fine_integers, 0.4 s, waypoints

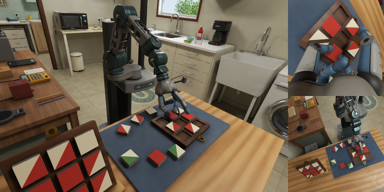R 569 -86 57, 53 1 -85, 10 -99 5, 27, tips 0 -22 156, 94 0 157, 0 24 159, 23 0 99. Base. Camera 970 -569 494, -68 52 -51, 58 81 6
56870,-8569,5698,29920,1684,8552,2744,0,-2247,15623,9360,0,15729,0,2397,15925,2341,0,9869,0,0,0

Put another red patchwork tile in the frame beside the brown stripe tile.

56920,-8587,5659,29928,1694,8537,4567,0,-3250,15696,9314,0,15689,0,2991,15874,2331,0,9868,-4,0,-2
